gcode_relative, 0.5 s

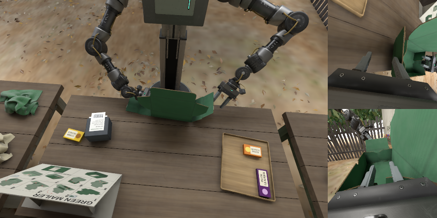R 520 -31 881, 17 98 -6, 98 -16 12, 40. L 517 293 890, 52 -48 -70, -14 -86 49, 59. Base. Camera 1091 24 1690, -54 -4 -84, -9 100 1

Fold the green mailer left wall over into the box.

T1 G91 G1 X0.0 Y0.0 Z0.0 A0.0 B0.0 C0.0 S41.3
T2 G91 G1 X6.9 Y-84.6 Z37.2 A-4.6 B9.1 C-0.3 S70.4
